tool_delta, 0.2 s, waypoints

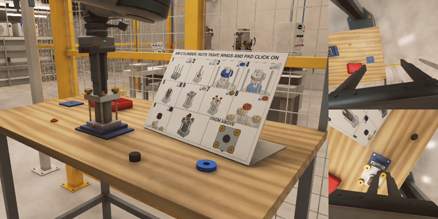R -202 154 865, 0 100 0, -35 0 -94, 24. L -638 -157 1348, 0 100 0, -79 0 62, 128. Base. Camera 1140, 0 24 97, 100 1 0

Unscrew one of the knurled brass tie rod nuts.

R500500500500500428476 L500500500500500500500 B500500500
